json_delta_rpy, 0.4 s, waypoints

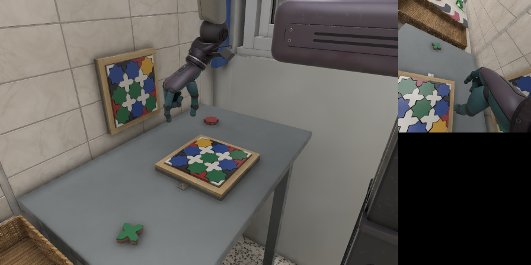R 425 33 156, 0 0 -100, 39 92 0, 39, tips 15 10 125, 15 84 126, 7 44 74, -10 41 66, -21 39 60. Base. Camera -7 540 449, 52 -71 -47, -81 -59 -1

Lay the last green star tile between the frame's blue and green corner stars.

{"done": true}
